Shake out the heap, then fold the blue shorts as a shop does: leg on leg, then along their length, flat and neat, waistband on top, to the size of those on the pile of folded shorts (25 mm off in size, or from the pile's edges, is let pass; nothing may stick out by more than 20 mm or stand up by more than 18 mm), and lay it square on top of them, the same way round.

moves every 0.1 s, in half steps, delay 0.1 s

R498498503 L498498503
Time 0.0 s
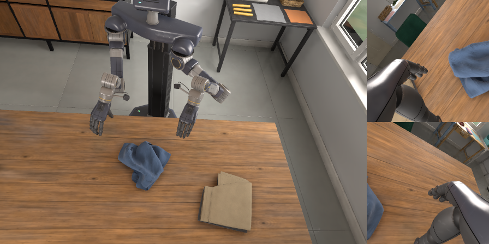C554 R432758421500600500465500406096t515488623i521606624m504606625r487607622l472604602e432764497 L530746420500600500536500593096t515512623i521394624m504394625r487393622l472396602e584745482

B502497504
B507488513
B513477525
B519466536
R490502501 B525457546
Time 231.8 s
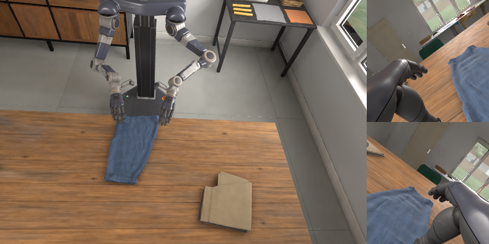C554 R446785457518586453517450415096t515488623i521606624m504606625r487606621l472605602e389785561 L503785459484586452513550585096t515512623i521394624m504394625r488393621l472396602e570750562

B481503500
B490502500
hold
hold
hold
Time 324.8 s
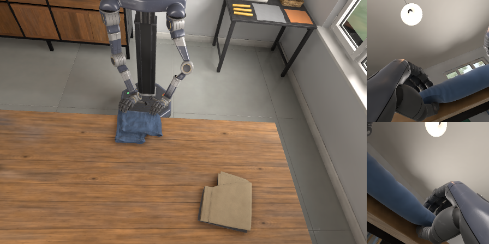C554 R441820489474513404501401486030t515522625i521567625m504567625r488567622l473569609e415797593 L484820491464513408500599514027t515476625i521435625m504434625r488432621l472410609e540782573

Rt500506500i500495500m500495500r500495500l500495500 Lt500494500i500505500m500505500r500504500
Rt500506500i500494500m500495500r500495500l500495500 Lt499494500i500505500m500506500r500504500
Rt500506500i500494500m500495500r500495500l500495500 Lt499494500i500506500m500506500r500504500
Rt500507500i500494500m500495500r500495500l500494500 Lt500493499i500506499m500506499r500505500
Rt500507500i500493500m500495500r500495500l500494500 Lt500492499i500507499m500507499
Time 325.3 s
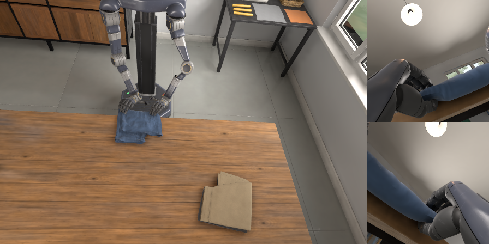C554 R441820489474513404501401486015t515530625i521559626m504560626r488560622l472562609e415797593 L484820491464513408500599514015t515471625i521441626m504441626r488438621l472410609e540782573

Rt500507499i500493499m500494499r500495500l500494500 Lt500497499i500508499m500508499r500505500
Rt500508499i500492498m500494499r500494500l500494500 L500498500t500497499r500505500
Rt500508499i500491498m500494499r500494500l500494500 Lt501486496i499507497m501506497r500510500
R499500502t500503499i499496499m500494499r500494499l500494500 Lt503468488i499515493m501509494l500501500
Rm500493499r500494499 L499502502500500500500t506454478i498522488m501513492
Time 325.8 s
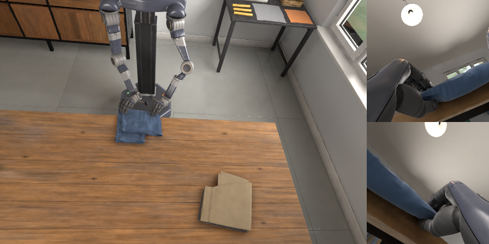C554 R442820489474513404501401487006t515534626i522555627m504555626r488553622l472553610e415797593 L485820491464513408500599514012t515472625i521445626m504445627r488445622l472410609e541782573

Rm500492499 L499502502t506454475i498524488m501514492r501509496l500502501
Rt501516496i499491497m500496498 Ll500503501
R497502501501500498500t503534488i499483493m501493495
Rt506547476i498475488m501489492 Ll501501500
Rt507549473i497473486m501487492 Ll501500500
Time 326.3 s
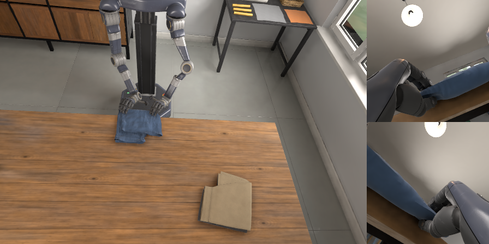C554 R442819489474513404500401487005t514533626i521552626m504553627r487549622l472549610e415797593 L485820491464512408500599513006t515466625i522444626m505445626r487447623l472413610e540782573

R499502502i495472486m501486492 Li497526487l501500500
Rt507548473
hold
Ll501500500
Rr502492496 Le499508509
Le500516521
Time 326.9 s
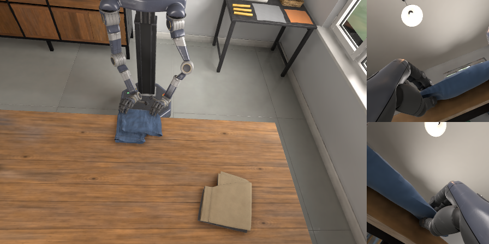C554 R442820489474513404500401487003t514535625i522554627m501553626r487550623l472549610e415797593 L485820491464512408500599513006t516466624i522444626m505445626r487447623l472413610e540782573

Le499520530
Rr501494497 Le495520532
R498498499502500501500 L500500500e498516527
R498492499506500501500 L498492499506500501500l501500500e511506520
R498482499512500500500 L499482497511500502500
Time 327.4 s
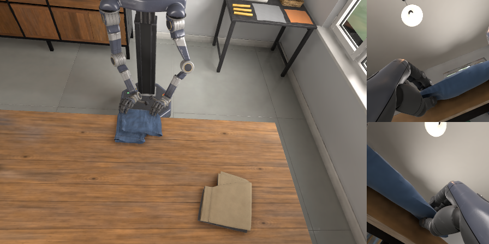C554 R442819489474513404501401486003t514535625i522554627m501553626r488548622l472548610e415797594 L485819491464512408500599513006t516466624i522444626m505445626r487447623l472412610e541786580

R499470497514500499500 L500472496516500500500
R499460495516500500500 L500462493520500502500
R500454493520500502500 L500454493520500502500
R500452493521502500500 L500452493521500500500
R500452493521502500500 L500452493521500500500m500514493
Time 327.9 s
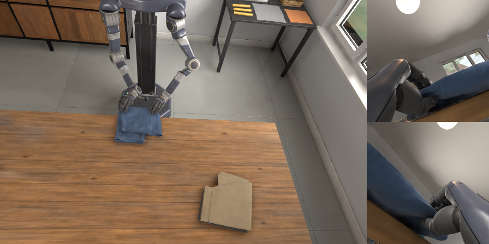C554 R442812487474527407501404471003t515535625i522553627m501553626r488547621l472548610e410799603 L485812489464526410499596528006t516466624i522444626m505445626r487450622l472412610e551783585

R501452491520500502500 L499452490520502502500
R499452490518500501500t507548472i496470484m504485492 L499452490520502502500
R499450490518500501500 L501450491521500500500m501514493
R501450491521500500500m503484492 L501452491521500500500e508504526
R501452491521500500500i496471485 L501452491520502502500e495516529
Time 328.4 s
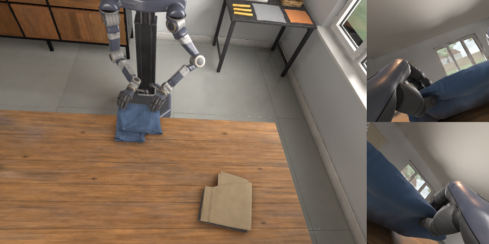C554 R442800485473544414502411454003t516535625i522553626m506554627r488546621l472548610e409799605 L484800486463543418498588547006t516466624i522444626m504445626r487450622l472412610e559779589

R501452491518500501500 L501452491518502501500e490516522
R499452490517502503500m500484491 L501450491517500503500t506456475e498502503
R500452488517500503500 L501450491517500503500e516478477
R499454490518500501500 L500452488516502500500
R499454490518502501500 L499454490518502501500
